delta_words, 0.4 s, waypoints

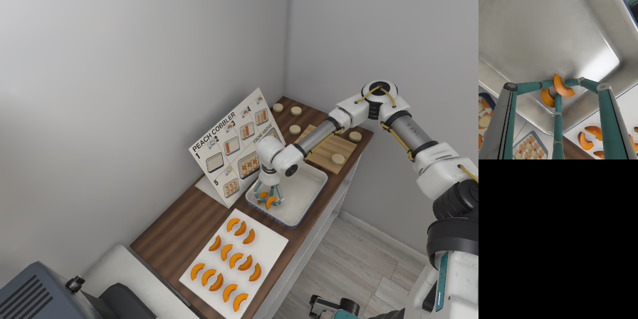R 50 972 593, 0 100 0, -35 -1 -94, 29, tips 0 -20 199, 20 11 199, -18 10 199. Base. Camera 989, -6 77 64, 100 7 0

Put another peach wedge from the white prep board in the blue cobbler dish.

R left 10 up 37 near 13 cw 4 open 1t500500500i501500500m499500500 B500500500
